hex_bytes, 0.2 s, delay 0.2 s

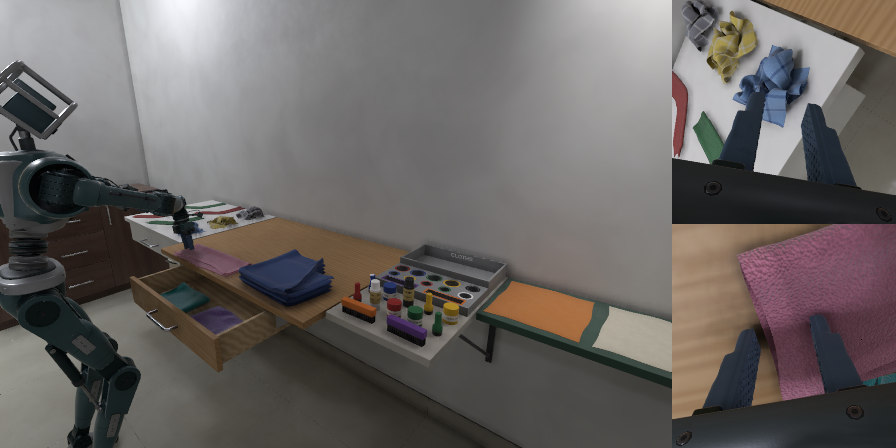R -690 559 1536, 13 99 -2, 75 -11 -65, 39. L -919 400 1659, 67 58 47, -19 74 -65, 29. Base. Camera 1403, 0 29 96, 100 1 0

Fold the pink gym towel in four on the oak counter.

8007FD820800800800A54800800800800800800BBC800800800
